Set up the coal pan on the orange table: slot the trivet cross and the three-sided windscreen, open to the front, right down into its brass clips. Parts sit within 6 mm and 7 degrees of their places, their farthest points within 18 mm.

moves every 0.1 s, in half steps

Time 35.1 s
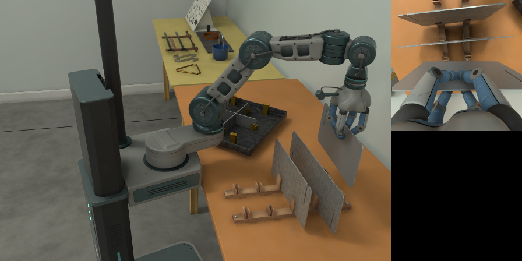C531 R613646500500600500567500575002t500490656i510500657m500511656r490500657e547592527

R475422571500532500500
R470438583502536500500
R470454595502540500500
R467470601500542502500
R465480601500544502500
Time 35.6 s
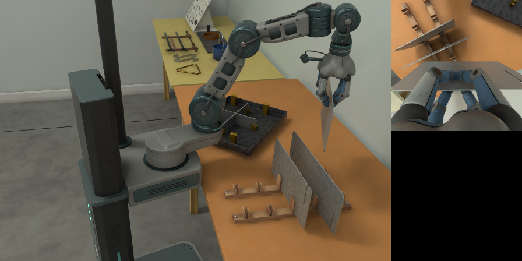C531 R606631523500600499588500548002t500490656i510500657m500511656r490500657e538587537

R465490603502544500500t500525482
R467498605502544500500
R465506603500546500500
R465512603500546500500
R465516603502544500500
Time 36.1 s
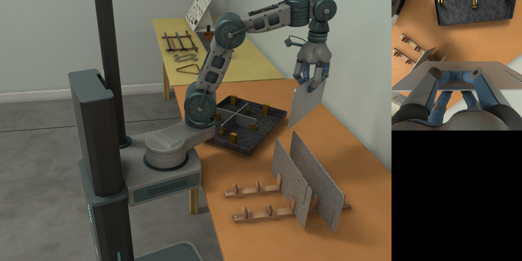C531 R596632550500600499600500508002t500490656i510500657m500511656r490500657e526584551

R465518603502544500500
R467520601500544500500
R465520601500544500500
R467520601502546500500
R465520603500546500500
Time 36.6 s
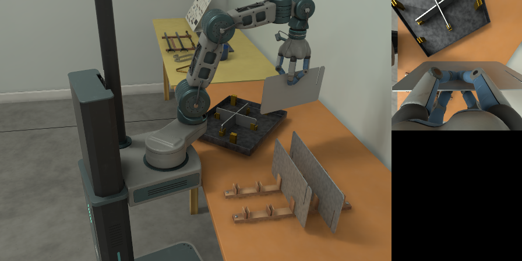C531 R587638577499600500595501468002t500490656i510500657m500511656r490500657e518584562

R467518603500544498500
R467518601500544498500
R465518601500544500500e483518561
R465520603500544500500e485526565
R465522601500542500500
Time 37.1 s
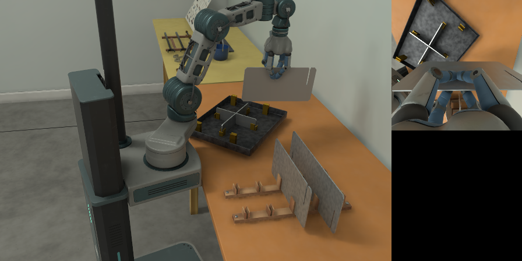C531 R578644605499600500573500432002t500490656i510500657m500511656r490500657e514588576

R468522599500542498500
R469522599500544498500
R465524601500544498500
R468526597502542500500
R470526591502538500500
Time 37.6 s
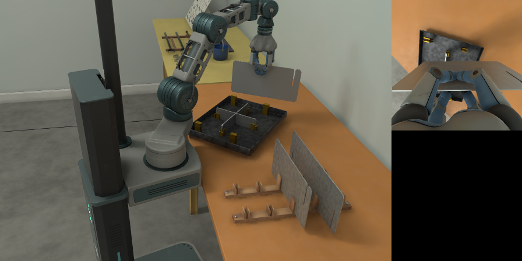C531 R570651631500600500541500409002t500490656i510500657m500511656r490500657e513595591

R474526577500532500500
R481524559500526498500
R490520538502518498500
R493514522502510500500
R498508508500504500500
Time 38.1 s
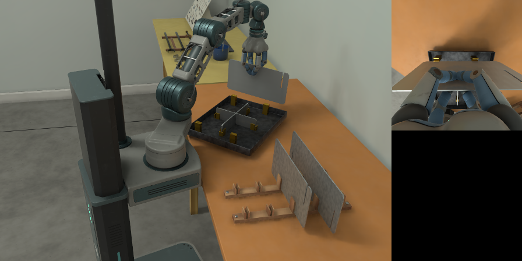C531 R565657646500600500520500402002t500490656i510500657m500511656r490500657e514602600

hold
hold
hold
R498510500496498498500
R498522500494498498500t500524483i460500464m499461466
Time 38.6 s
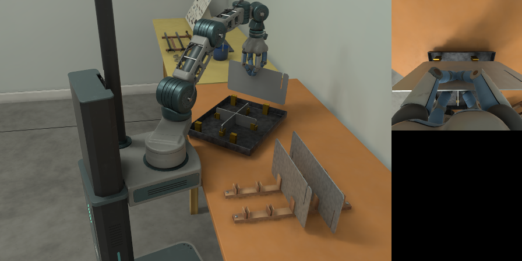C531 R565659646500600499520499402002t500490656i510500657m500511656r490500657e514601600

R498524500
R500520500498500500500
R498518500498500500500
R500518500
R500522500
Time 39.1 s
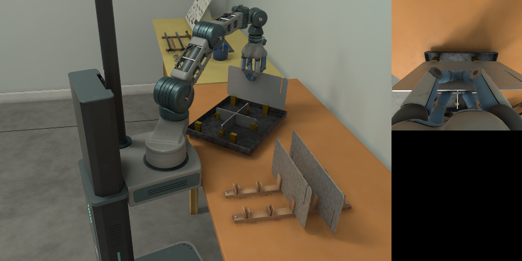C531 R565665646500600497521497402002t500490656i510500657m500511656r490500657e513605603

R498528500
R500536498
R500538498
R500534500
R500530500
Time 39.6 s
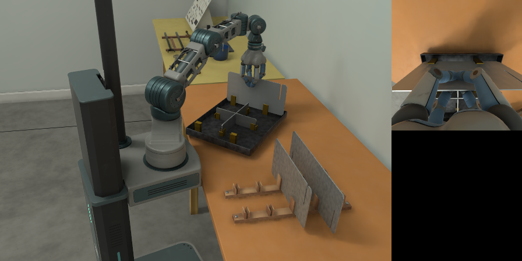C531 R565673646500600497521497402002t500490656i510500657m500511656r490500657e511613606

R500526500
R500522500
R502522498
R500524500
R500526500t500526481i460500465
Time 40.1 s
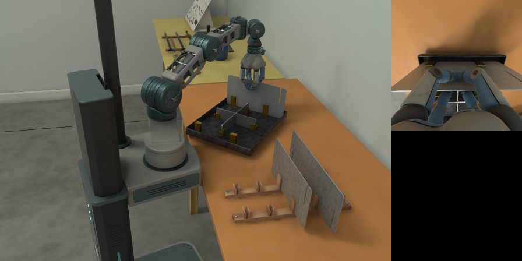C531 R565676646501600498521497402002t500490655i510500656m500510656r490500657e510618607

hold
hold
R500514502t500520487i468500476m500469477r533500475
R500502500t500507496i488500493m500489493r512500493
R500500500t500499500i501500500m500501500r499500500
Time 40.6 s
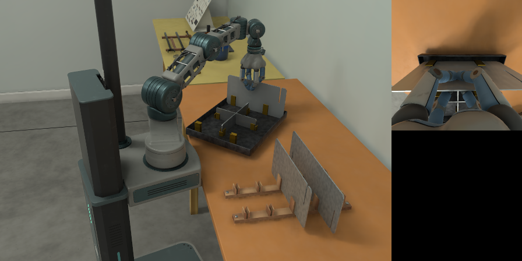C531 R565676646501600497521497402003t500489656i511500657m500511656r489500657e510617607

R498498500t500497500i503500500m500503500r497500500
R498488500t500495500i505500500m500505500r495500500
R500474500t500487501i513500500m500512500r486500500
R502452500t500485501i515500500m500514500r485500499
R502436498500498500500t500491501i510500500m500510501r490500500
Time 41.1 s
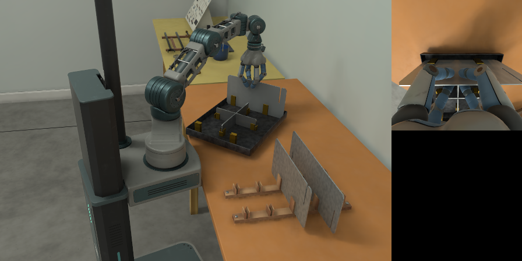C531 R564670646501600496521496402026t500477657i522500657m500522657r477500657e511611606

R503426482500492500500t500498501i504500500m500504501r497500500
R504424462500484502500
R505434434502472502500i499500500m500499500
R508452410502462502500
R503466400500454502500
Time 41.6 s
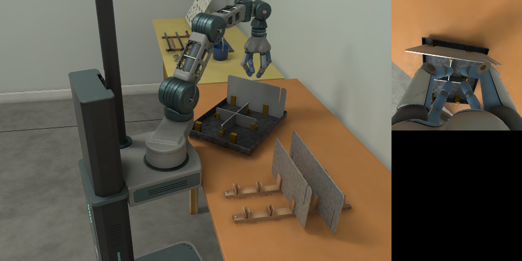C531 R566653633501600497539497408032t500475658i526500657m500526657r474500657e511594591

R505480394500452502500
R509490388500452502500e465472438
R505494388498452502500
R507500388500452502500
R509504390500452502500
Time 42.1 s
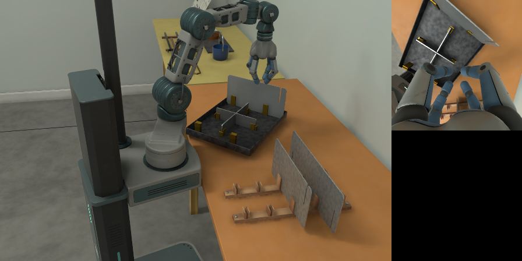C531 R568650604501600498575498434032t500475658i526500657m500526657r474500657e502586575

R507504390500450502500
R509504390500452502500
R509506390500452502500
R507508392498452502500
R507508392498452502500
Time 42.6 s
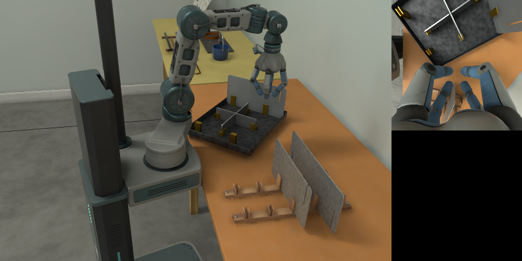C531 R569651575500600499597499474032t500475658i526500657m500526657r474500657e498582565

R509508390500452502500
R509508390500452500500
R509508392500452500500
R509510392498452500500
R509510390498450502500
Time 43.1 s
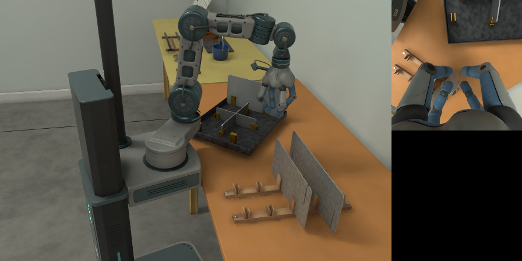C531 R572653546501600500598499518032t500475658i526500657m500526657r474500657e500581558

R507510392500450502500
R507510392500452500500
R509512392500452500500
R509512392498452500500
R509512394498452500500
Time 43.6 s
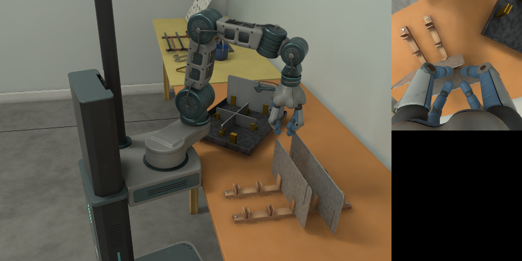C531 R574656517500600500580500559032t500475658i526500657m500526657r474500657e510581550

R507514400500454500500
R506516416500462500500e538512464
R505518434498470500500
R502520466498482500500
R503520486
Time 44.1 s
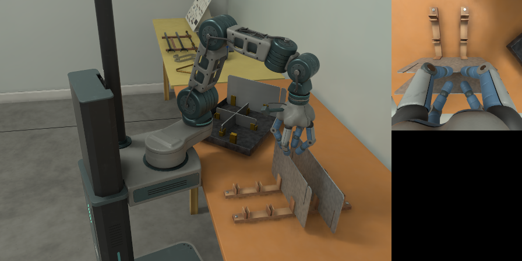C531 R575661497500600501558500581032t500475658i526500657m500526657r474500657e519583540

R500514498
hold
hold
R502500500
hold
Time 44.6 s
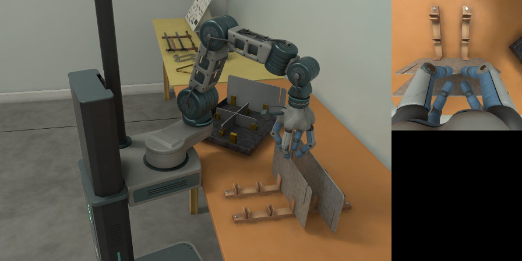C531 R575663497500600500558500581032t500475658i526500657m500526657r474500657e519584540

hold
hold
R500502500
hold
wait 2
R500516500t500506500i496500500m500495500r505500500
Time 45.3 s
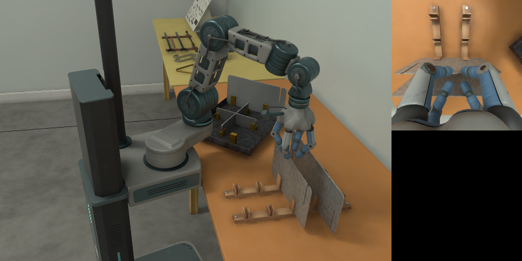C531 R575663497500600500558500581032t500475658i526500657m500526657r474500657e519584540

R500534500
R500550498t500506500
R498554500t500506499i496500500m500495500r505500500
R498544500t500506500i496500500m500495500r505500500
R500530500t500505500i496500500m500495500r505500500
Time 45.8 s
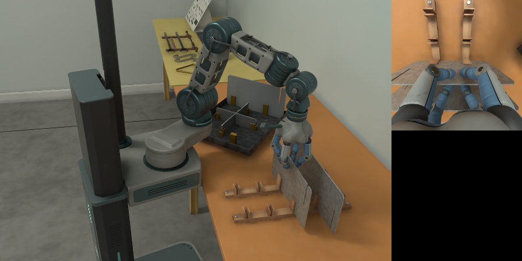C531 R575674497500600500558500581016t500484657i520500657m500519657r481500657e521585538

R500516500t500505500i496500500m500495500r505500500
Rt500505500i496500500m500495500r505500500
Rt500505500i496500500m500495500r505500500
Rt500500499i496500501m500500499r500500499
Rt500499499i496500500m500500499r500500499
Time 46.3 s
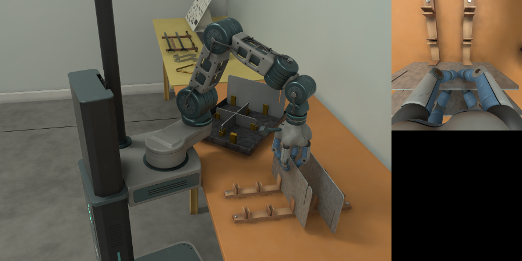C531 R575676497500600500558500581008t500488659i515500657m500515658r485500658e522585538

Ri495500500
Ri494500500
Rt500506497i491500496m500491496r509500496
R500498500t500517490i475500483m500474484r526500484
R500488500t500527481i462500467m500461470r539500470
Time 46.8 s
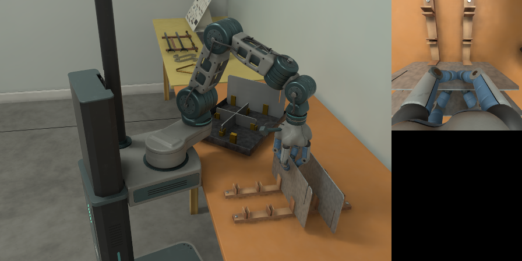C531 R575676497500600500558500581004t500489656i511500657m500512656r488500656e522585538

R500474500t500528480i459500463m500460467r539500467
R500452500i460500464m500462468r538500468
R500436502500498500500i461500466m500463469r537500469
R493426516500494500500t500526481
R486426535500492500500
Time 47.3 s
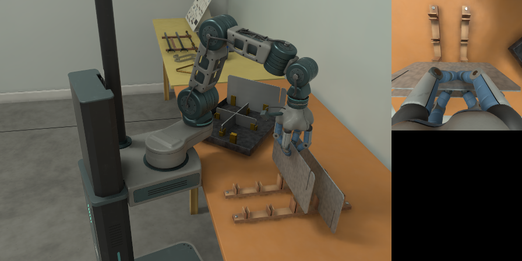C531 R574662499500600500556500583002t500490656i510500657m500511656r489500656e518583541

R475438563500486500500
R466452583500480500500
R460466592500476500500
R458476594500474500500
R454486596500474500500
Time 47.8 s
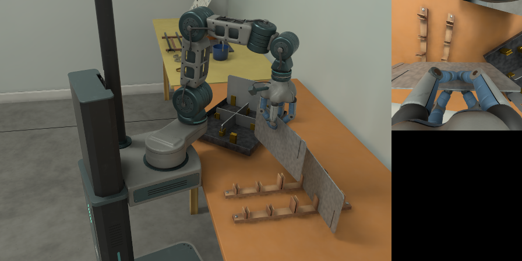C531 R565652522501600500538500592002t500490656i510500657m500511656r489500656e502581554

R452492594500476500500
R448496594500476502500
R446498592500474502500
R444500590502474500500
R442502587502474500500
